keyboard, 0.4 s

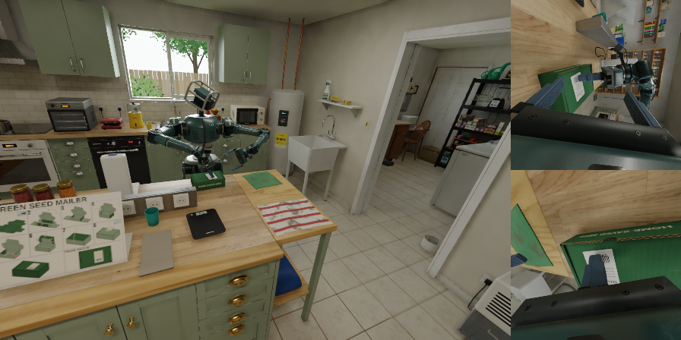R -262 683 1351, 37 91 19, -82 41 -40, 0. L -146 588 1396, -79 33 -51, -44 -89 12, 110. Base. Camera 770, 3 42 91, 100 -6 0

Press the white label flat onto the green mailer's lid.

R> d1 f8 s1
